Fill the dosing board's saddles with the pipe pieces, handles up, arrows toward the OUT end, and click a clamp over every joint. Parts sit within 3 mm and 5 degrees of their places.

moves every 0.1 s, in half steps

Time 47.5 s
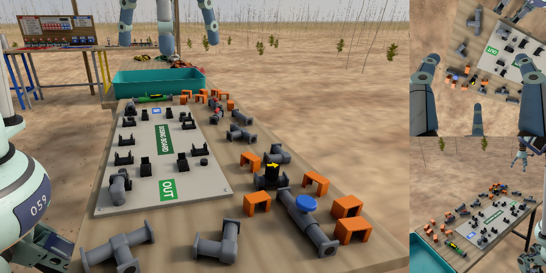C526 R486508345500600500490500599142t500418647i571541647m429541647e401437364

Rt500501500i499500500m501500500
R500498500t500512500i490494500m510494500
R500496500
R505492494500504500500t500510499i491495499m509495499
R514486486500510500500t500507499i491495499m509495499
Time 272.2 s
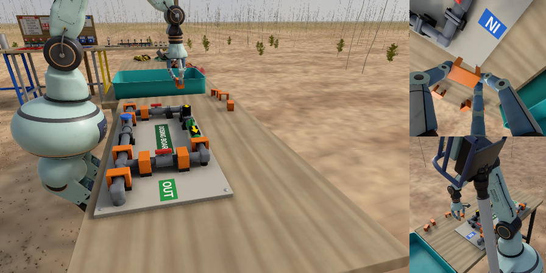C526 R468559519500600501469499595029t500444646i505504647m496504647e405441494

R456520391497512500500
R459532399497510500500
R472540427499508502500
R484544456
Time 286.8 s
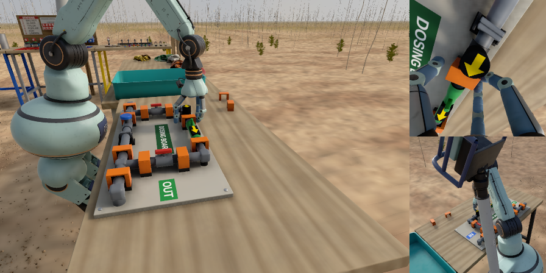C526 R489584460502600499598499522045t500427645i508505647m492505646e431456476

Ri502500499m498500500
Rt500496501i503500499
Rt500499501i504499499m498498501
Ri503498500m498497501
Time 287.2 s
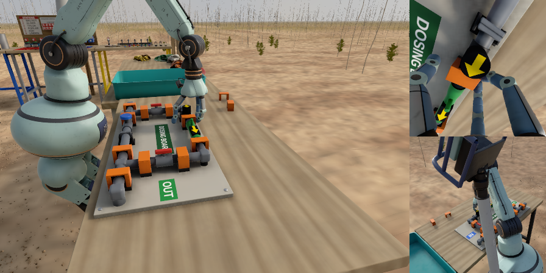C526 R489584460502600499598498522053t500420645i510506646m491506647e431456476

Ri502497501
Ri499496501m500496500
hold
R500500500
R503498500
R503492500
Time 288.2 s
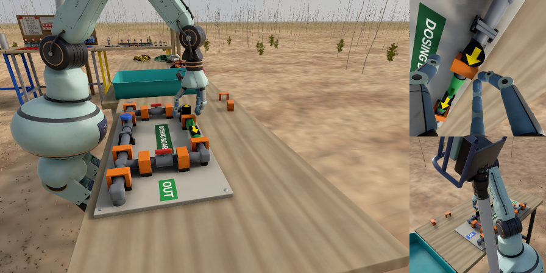C526 R490575460502600499597498524050t500420646i508504646m492505646e427453477

R509458539500466500500t500501500i500501500m500501500
R514464558499450502500t500501501m499499501
R518474569499440502500i501499501
R520480576499434502500m500499500
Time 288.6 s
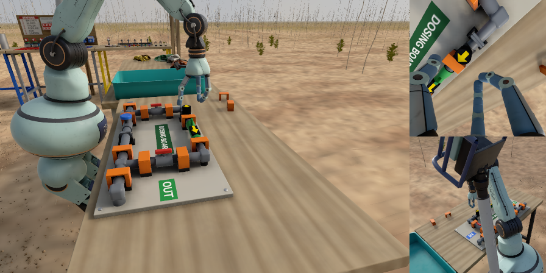C526 R492568470502600499587499550050t500421646i508506646m491506647e424450481

R520484579499432502500m500499500
R519488578500432500500
R519492578502432501500
R519492578500432503500
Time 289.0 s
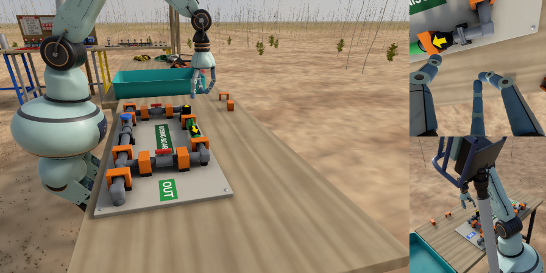C526 R497564487502600499551500586050t500421647i509505647m491505647e425451488

R520494579500432500500
R519498581500430500500
R519500578500430500500
R520500579502432501500
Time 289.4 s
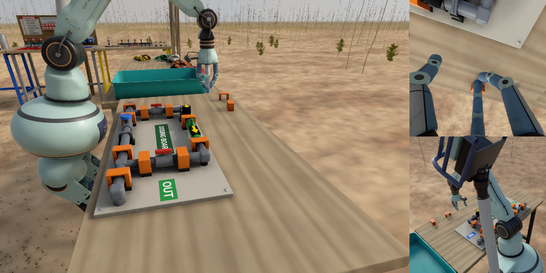C526 R501563506501600499494501600050t500421647i509505647m491505647e428454494

R520502579502432501500
R520502579500432500500
R519506578500432500500
R517508579500430500500
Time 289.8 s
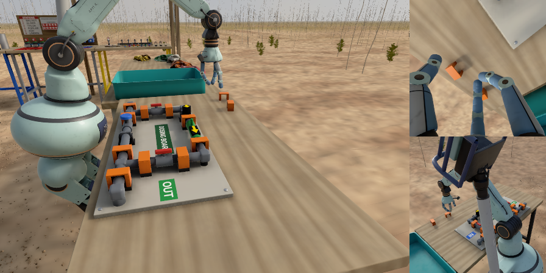C526 R506564523500600500445500584050t500421647i509505647m491505647e432459501

R520510579500430500500
R520512579501432498500
R520516579503432500500
R520520576502434501500
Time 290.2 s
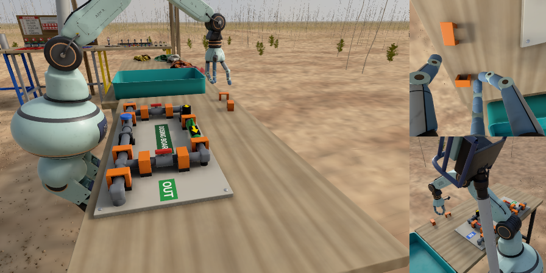C526 R510567541500600500411500545050t500421647i509505647m491505647e437467509

R517526574500436500500
R516532568501442498500
R513538550501456498500
R509542530500472500500
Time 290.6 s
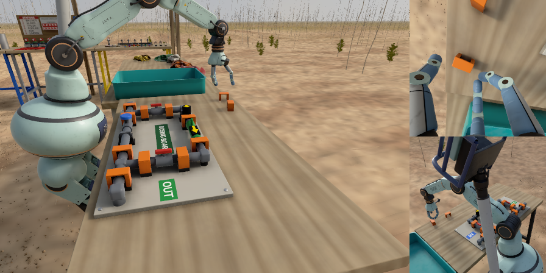C526 R514574555500600500400500504050t500421647i509505647m491505647e442478517

R504534514500486500500
R500524503
R500512500
R500506500
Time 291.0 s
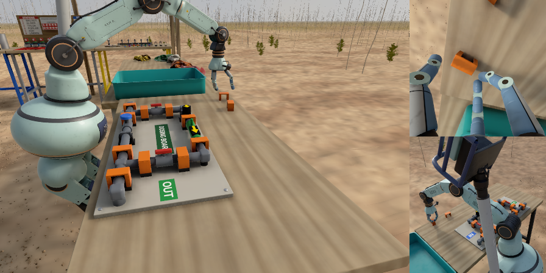C526 R514579557500600500400500498050t500421647i509505647m491505647e444482519

hold
hold
hold
R498508499
R500520500
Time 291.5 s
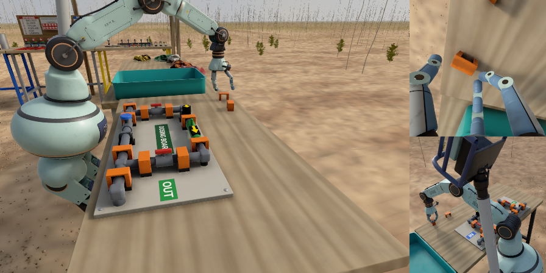C526 R514580557500600500400500498050t500421647i509505647m491505647e444482519

R500528500
R502532501
R504530501
R507522501
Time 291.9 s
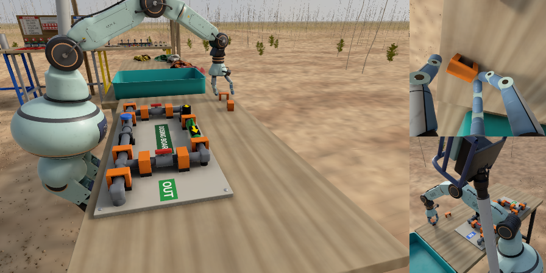C526 R514586557500600500400500498050t500421647i509505647m491505647e445486520

R506512499
hold
R500500500
hold
Rt500509501i495497500m505497500
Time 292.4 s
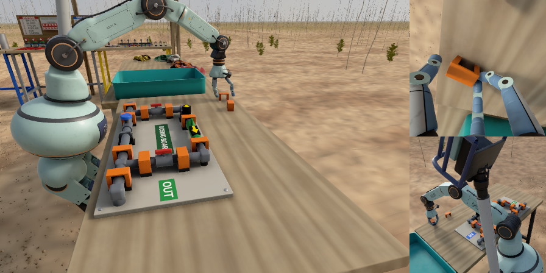C526 R515588557500600500400500498050t500421647i509505647m491505647e446487520

Rt500516500
Rt500515500
Rt500513499
Rt500511500
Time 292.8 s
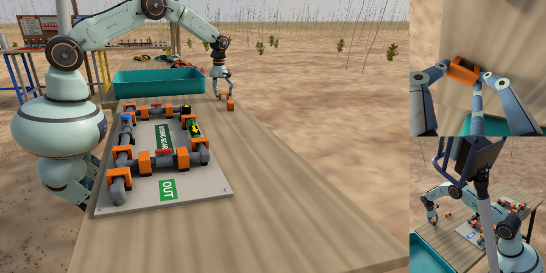C526 R515588557500600500400500498035t500439647i507503648m493503648e446487520

R500496500t500512499i488494493m511494493
R500490500502502501500t500527497i471484476m528484476
R498474499502504501500t500542491i460476456m540477456
R496456492500508500500t500547488i458475448m542476449
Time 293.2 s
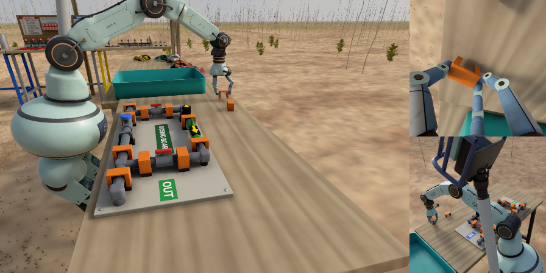C526 R515584557499600501400499500030t500443646i505503647m495503647e445485519

R491438480500520500500t500547487i458475448m542475449
R486428467499534502500i458475449m542476450
R483432455499548502500
R481444445500558500500t500546488m542475450
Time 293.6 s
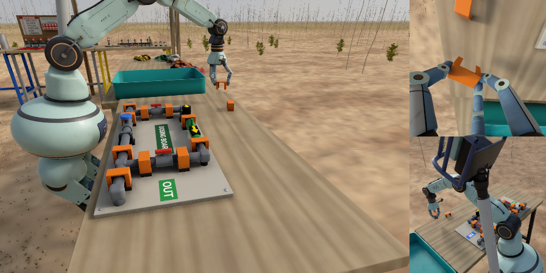C526 R512571550499600500403499523029t500444646i505504647m495504647e441474514

R477452440500564500500
R476460438499566502500
R476468438499568502500
R476474438499568502500
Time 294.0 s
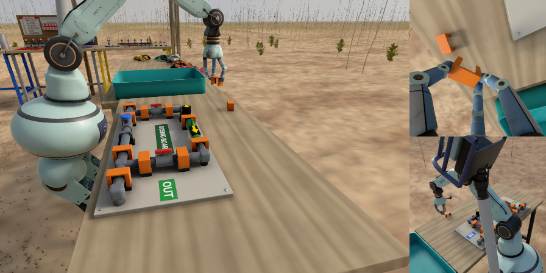C526 R507562537500600501426499567029t500444646i505504647m495504647e434463507

R477478437499568502500
R477480437499568502500
R477484437499568502500
R475488436500570500500
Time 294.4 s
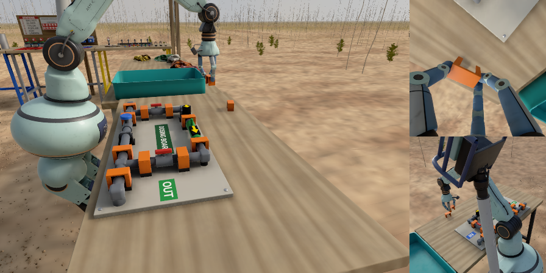C526 R501558521500600500476499597029t500444646i505504647m495504647e428455500

R475490436500570500500
R474492437499568502500
R475494436499570502500
R475496436499570502500
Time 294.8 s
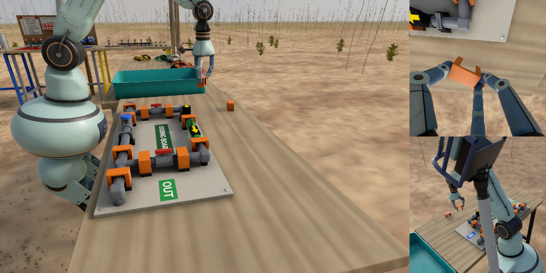C526 R496556507500600501528500596029t500444646i505504647m495504647e422450494

R475500436499568502500
R475504436500570500500
R475506436500570500500
R477510437499568502500
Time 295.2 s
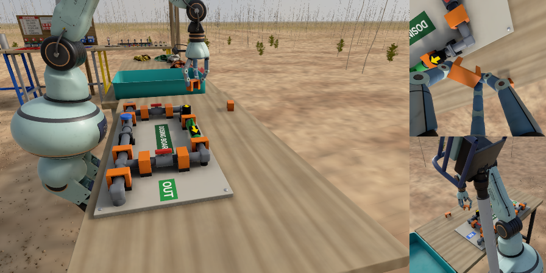C526 R490557493500600501573500569029t500444646i505504647m495504647e418446489

R476516438499568502500
R477522440500566500500
R481528451500554500500
R485536462499540502500
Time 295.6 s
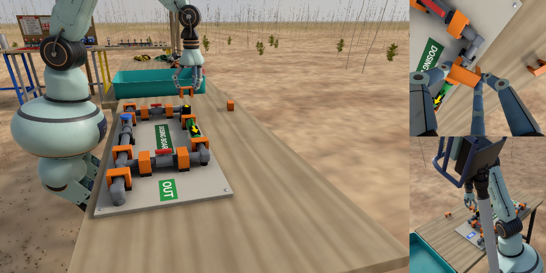C526 R486561482500600501594500534029t500444646i505504647m495504647e417445485

R492542478499524502500
R498544493
R498538499
R500526500
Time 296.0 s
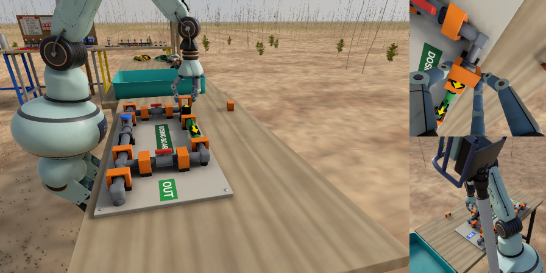C526 R485571479499600501597501523029t500444646i505504647m495504647e421448484

hold
R500504500
R500500500
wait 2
R500504500501502498500
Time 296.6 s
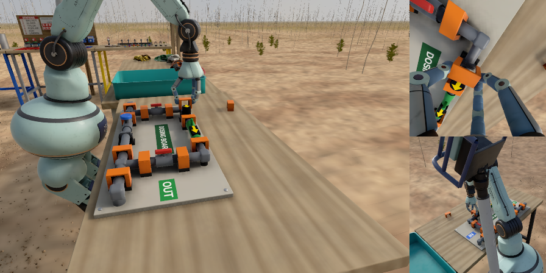C526 R485572479499600500597501523029t500444646i505504647m495504647e422449484

R498512499503502497500
R498516499
R498518499501500498500
R500522500
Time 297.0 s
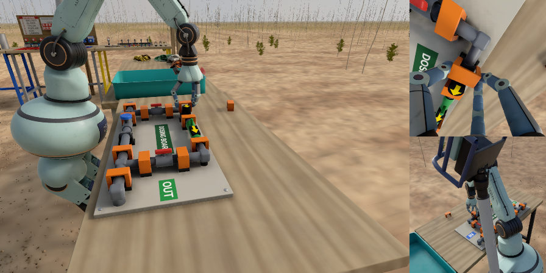C526 R485576479501600502597498523029t500444646i505504647m495504647e423450483

R500526500
R502532501
R502536501
R500538500
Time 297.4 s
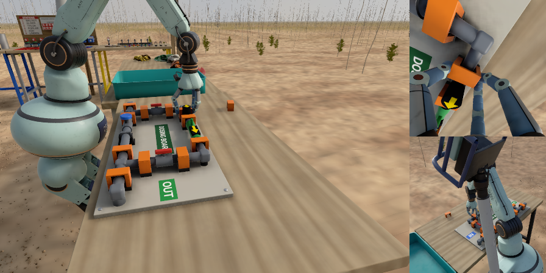C526 R485582479501600502597499523029t500443646i505503647m496503647e427453483

R500536500
R500536500
R500534500
R499522502
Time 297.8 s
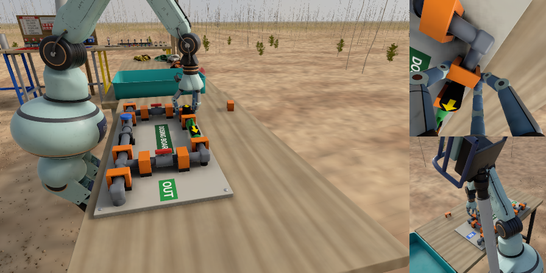C526 R485583479500600501597500523029t500443646i505503647m496503646e429454483

R499510502
R499508502
hold
hold
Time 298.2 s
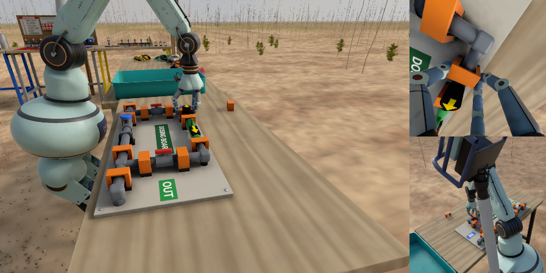C526 R485583479500600502597499523029t500443646i505503647m496503646e428453483

Rt500502502i483490487m516491488
Rt500485500i504502500m496502500
Rt500483499
R496508499t500481496
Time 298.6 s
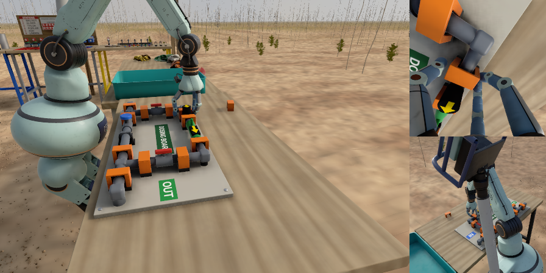C526 R485584479501600502597499523043t500428646i508504647m493504646e429454483

Rt500489499
Ri501501500m498501501
Rt500498502i502500500m497500501
hold
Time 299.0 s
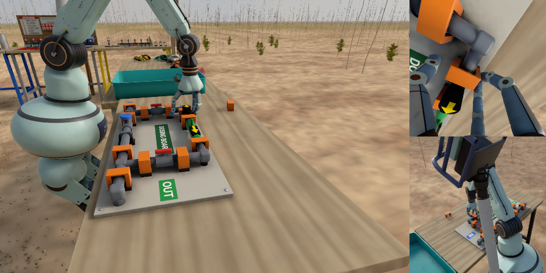C526 R485584479501600502597498523052t500419645i509506647m491505647e428454483

Rt500500501i501499500m499500500
Rt500501500i500499500m501500500
Ri499499500
Ri498499500
Ri498498499
R502498501i497498499
R504492501
R504474501i498498498
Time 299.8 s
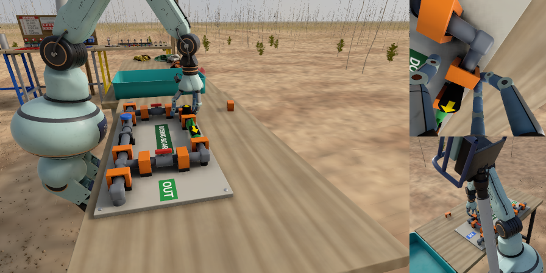C526 R485583479501600502597498523050t500420646i507504646m491505647e428453483

R502456501i501500499
R505446507500496500500i502501500
R513446516500488500500t500501500i502502501
R530454533500474500500t500501501
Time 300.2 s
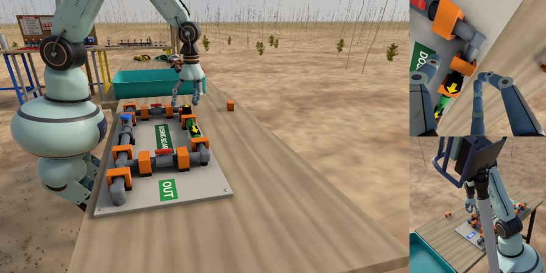C526 R487572481501600502596498527050t500420646i508504646m491505647e423449484

R546462551499460502500
R556474564497450500500
R559482570498444499500
R562488572500442500500
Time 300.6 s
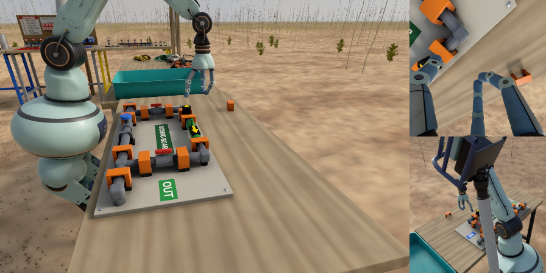C526 R498566494501600501581499559050t500421647i508505646m491505647e427452489

R562494572500444500500
R562500572500444500500
R562506572501442498500
R562512572501442498500
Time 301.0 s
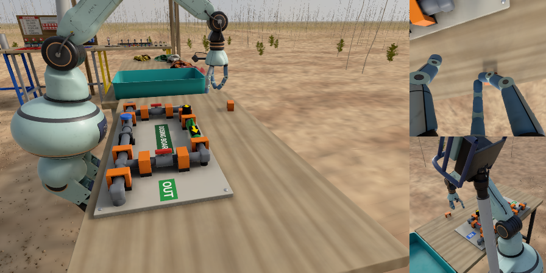C526 R512566510500600501548499588050t500421647i508505646m491505647e436462495

R561516571498444499500
R559526567498448499500
R554536563501452498500
R538542545501464498500
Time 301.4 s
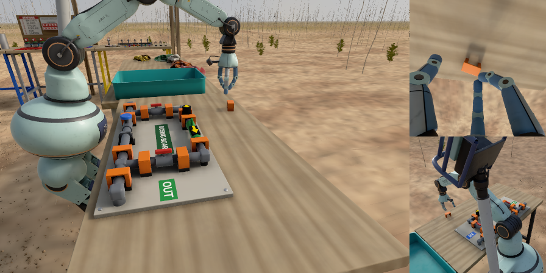C526 R523570523499600500514500599050t500421647i508505646m491505647e446477503

R522544526501480498500
R512534510501492498500
R503524503
R500514500
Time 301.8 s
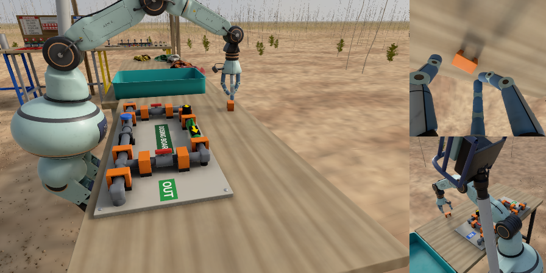C526 R528578528500600500500500600050t500421647i508505646m491505647e450484505

R498506499
hold
R500500500
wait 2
R500508500
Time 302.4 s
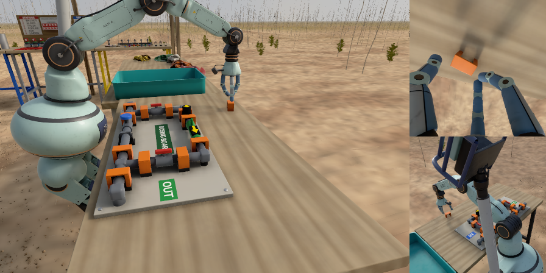C526 R528580528500600501501499600050t500421647i508505646m491505647e450484505

R500518500
R500526500
R500530500
R500528497
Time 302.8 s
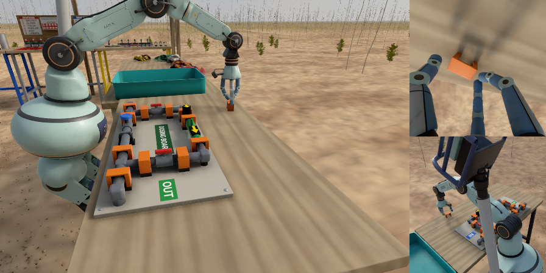C526 R528585528500600501501499600050t500421647i508505646m491505647e451486505

R499522494
R499512494
hold
hold
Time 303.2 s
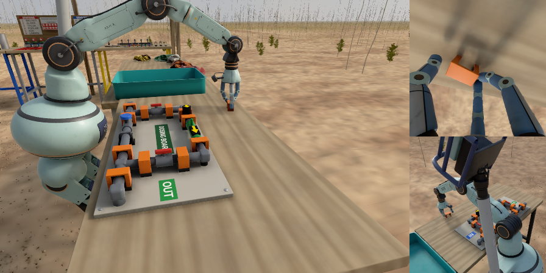C526 R528588527500600501501499600050t500421647i508505646m491505647e452487505

hold
Rt500516500i497498500m505497499
hold
Rt500515499i496498500
Rt500511500i496498500
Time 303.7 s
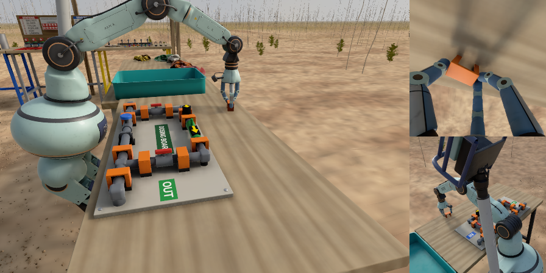C526 R528588527500600501501499600036t500437647i507504647m494503647e452487505

R500496500t500510500
R500490500t500512500i490494493m511494493
R497472495500502500500t500528497i473484476m528483477
R490454487500504500500t500543490i461477456m539477456
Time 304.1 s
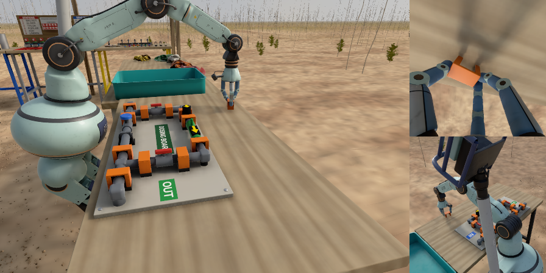C526 R527585526500600501501499600032t500442646i505504647m494504647e451485505

R470438467499512502500t500547487i460476451m541476450
R452430448499520502500t500548487i460476452m541476451
R437436429500528500500t500547487
R428448417502532501500
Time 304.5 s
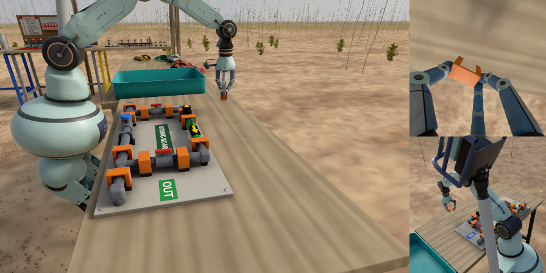C526 R520573518500600500512500599030t500444646i505504646m496504646e442469499

R424458413500532503500
R422466409499534502500
R422474409499534502500
R420478408499536502500
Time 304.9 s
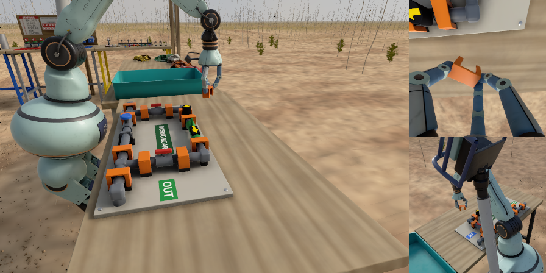C526 R504564499501600501537499593030t500444646i505504646m496504646e428453490

R420482408499536502500
R419484407499536502500
R419488407499536502500
R420492408499534502500
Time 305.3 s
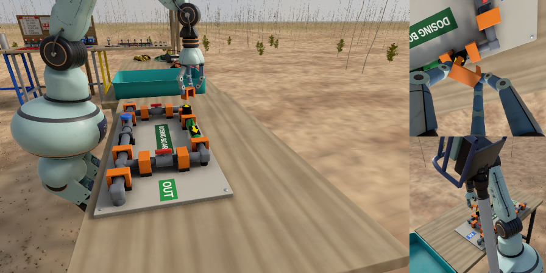C526 R484560477501600501563499578029t500444646i505504646m496504646e414444484

R419496407499534502500
R420498408499536502500
R419502407499536502500
R420506405499536502500
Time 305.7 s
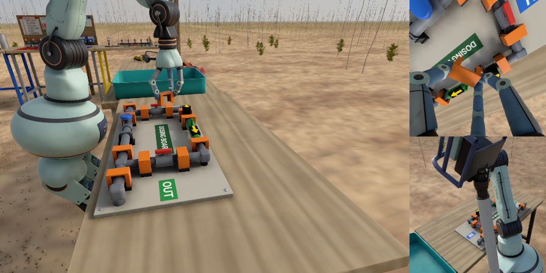C526 R466559457501600501581499559029t500444646i505504646m496504646e404439480

R422510407499536504500
R422514407497536503500
R423520411499534502500
R428528417499530502500
